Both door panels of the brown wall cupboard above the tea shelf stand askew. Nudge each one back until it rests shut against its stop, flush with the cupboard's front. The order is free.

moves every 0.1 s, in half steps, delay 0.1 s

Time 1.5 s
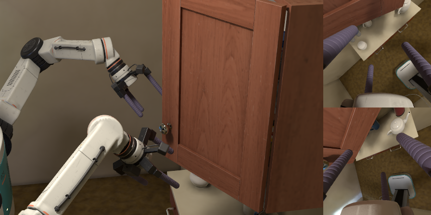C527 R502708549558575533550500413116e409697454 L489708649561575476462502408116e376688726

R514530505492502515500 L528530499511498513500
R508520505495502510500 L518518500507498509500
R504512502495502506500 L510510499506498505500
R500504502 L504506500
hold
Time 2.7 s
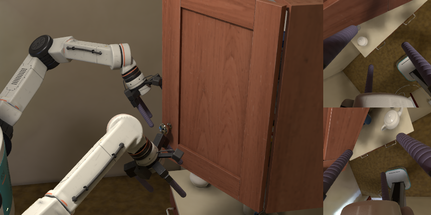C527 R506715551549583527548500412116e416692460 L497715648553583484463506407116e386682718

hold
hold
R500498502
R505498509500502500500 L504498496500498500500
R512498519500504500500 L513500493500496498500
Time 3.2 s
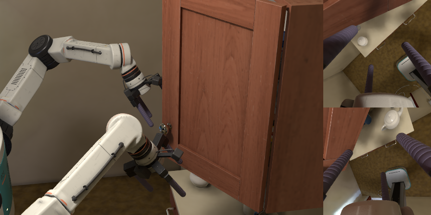C527 R506715551549583527547500412116e416692460 L497715648554583484463506407116e386682718

R523500529500506498500 L523500488500494498500
R531500535500510498500 L531498487498490498500
R540498540500512498500 L538498486498488498500
R548500543500512496500 L542500486500488498500e538494468
R552500544502512496500 L548500487500488496500
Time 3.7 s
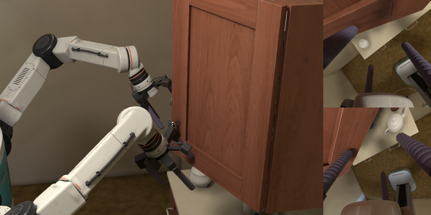C527 R515715560552582522540500408116e422687469 L505715645556582488471506404116e391679712

R552498540502512496500 L547500489500488496500
R555498534500512496500 L545498491500488496500
R555496530500512496500 L543498492498486496500
R550496525500510496500 L541496494498488496500
R544496521500510496500 L537498496500490498500
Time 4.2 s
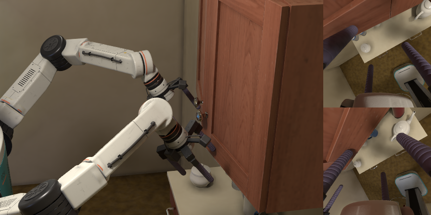C527 R531715570556581517529500404116e432683483 L519716642559581495484506402116e400676702

R537498514500508498500 L528498499500492498500
R529498509500506498500 L520498500500494496500
R517498506500504496500 L514496499500496496500
R510496505 L506496499500498498500
R504496502500502498500
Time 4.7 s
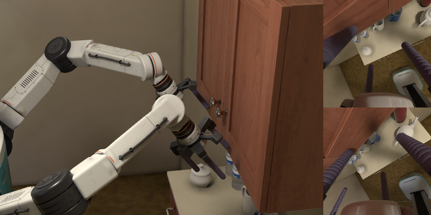C527 R539715573558580514523500403116e437682492 L526716642560580499490506401116e405675696

L498498500
hold
hold
R478498496 L478498498e499504508
R456498493500500502500 L456498493500500502500e488498515
R433496491e483502468 L433496491e474490519
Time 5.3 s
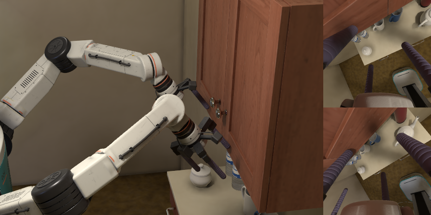C527 R539715573559580513522500403116e437682492 L525716641560580499490506401116e405676697

R417496487500500504500 L417496489500498502500e464486522
R411498487 L413498487500500504500e464488522
R415500487500500504500 L415500487e466488519
R427500488 L427502490501500506500e470490515
R441500492500500504500 L441500492
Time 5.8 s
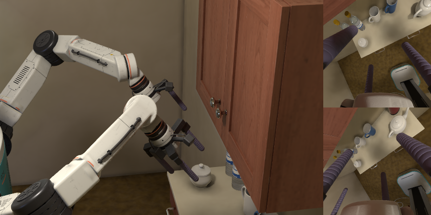C527 R518715570557581513522500402116e429681480 L504715638559581499490506401116e393672704

R458500494 L458500494
R474500497 L474500497
R486498501 L486500499
hold
hold
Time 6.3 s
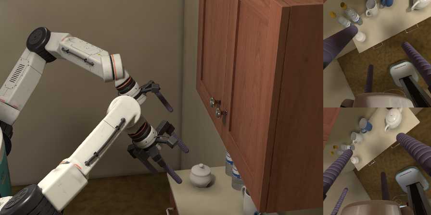C527 R508715568556582513522500402116e425681476 L494716636557582499490506401116e388670706

hold
R496498500
hold
hold
hold
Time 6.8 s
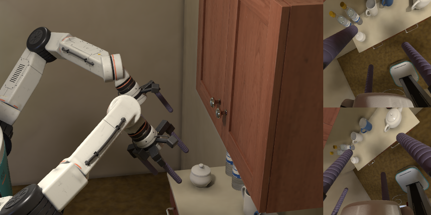C527 R508715568556582513522500403116e425681476 L494716636557582499490506401116e388670706

hold
hold
hold
hold
hold
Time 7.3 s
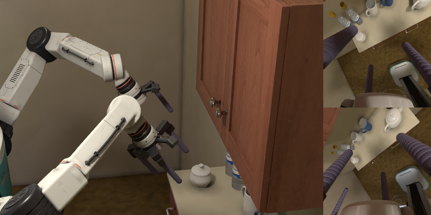C527 R508715568556582513522500402116e425681476 L494716636557582499490506401116e388670706

done
